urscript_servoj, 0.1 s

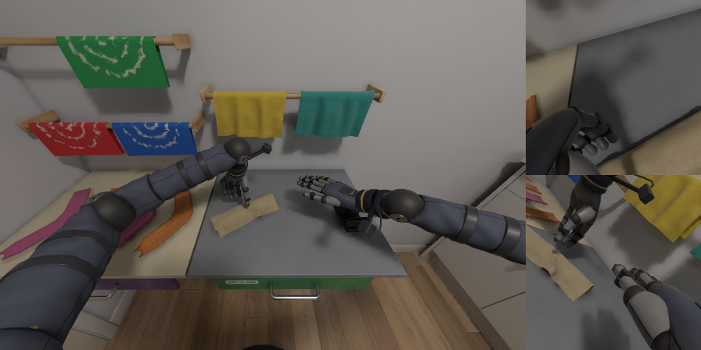R joints 78 72 -91 123 61 -25 23, 508 -182 882, 28 25 -93, 69 62 37, 30, tips 55 104 75, 26 144 97, 4 154 102, -17 145 98, -40 123 86. L joints 75 21 -71 88 57 -103 93, 569 71 861, -27 -19 -94, -78 -52 33, 61, tips 15 -9 124, 21 -85 125, 4 -85 125, -12 -85 121, -28 -87 109. Torso joints 595. Base. Head 0 39. Camera 136 0 1318, 78 0 -63, 0 -100 0
servoj([1.3657, 1.2645, -1.5857, 2.1512, 1.0564, -0.4316, 0.4044]) # right
rq_move(175) # right
set_thumb([0.055, 0.104, 0.075]) # right
set_index([0.026, 0.144, 0.097]) # right
set_middle([0.004, 0.154, 0.102]) # right
set_ring([-0.017, 0.145, 0.098]) # right
set_little([-0.040, 0.123, 0.086]) # right
servoj([1.3030, 0.3706, -1.2413, 1.5338, 0.9911, -1.8046, 1.6146]) # left
rq_move(93) # left
set_thumb([0.015, -0.009, 0.124]) # left
set_index([0.021, -0.085, 0.125]) # left
set_middle([0.004, -0.085, 0.125]) # left
set_ring([-0.012, -0.085, 0.121]) # left
set_little([-0.028, -0.087, 0.109]) # left
set_torso([0.595])
set_base([0.000, 0.000, 0.0000])
set_head([-0.0008, 0.6808])

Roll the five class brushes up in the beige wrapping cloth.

servoj([1.3652, 1.2643, -1.5856, 2.1511, 1.0553, -0.4315, 0.4050]) # right
set_middle([0.004, 0.153, 0.102]) # right
set_little([-0.040, 0.122, 0.086]) # right
servoj([1.3081, 0.3641, -1.2708, 1.5963, 0.9351, -1.8294, 1.6705]) # left
rq_move(94) # left
set_thumb([0.014, -0.008, 0.124]) # left
set_index([0.021, -0.086, 0.125]) # left
set_middle([0.004, -0.084, 0.125]) # left
set_ring([-0.013, -0.086, 0.122]) # left
set_base([0.000, 0.000, -0.0002])
